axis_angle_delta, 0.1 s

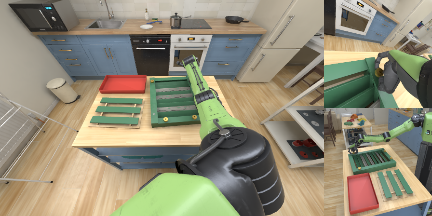R 552 -625 52, 0 0 -100, 20 -98 0, 5, tips 5 33 106, 30 62 108, 6 44 71, -10 41 64. Base. Head -35 52. Camera 112 -43 585, 51 -35 -79, -57 -82 0

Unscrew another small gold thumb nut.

position: 0.0 0.0 0.0; rotation: 0.38 -0.72 0.59 0.1; gripper: 1.0; thumb: 0.3 -0.4 0.0; index: -0.2 0.4 0.0; middle: 0.0 0.0 -0.1; ring: 0.0 0.0 0.0
base: 0.0 0.0 0.0
head: 0.1 0.0
